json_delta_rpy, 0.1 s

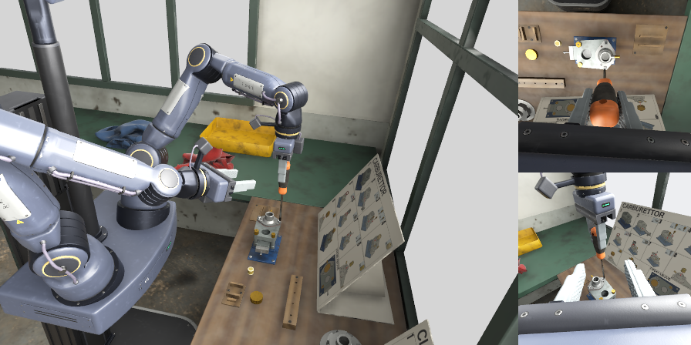R 400 22 313, 55 78 -30, 82 -57 0, 54. L 485 176 254, 1 0 -100, 7 100 0, 33. Base. Camera 564 -691 757, -14 85 -50, 98 20 5

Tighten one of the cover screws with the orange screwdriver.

{"left": {"position": {"x": 0.0, "y": 0.2, "z": 3.0}, "rotation": {"roll": -0.3, "pitch": -0.3, "yaw": 1.9}, "grip": 0.00}}
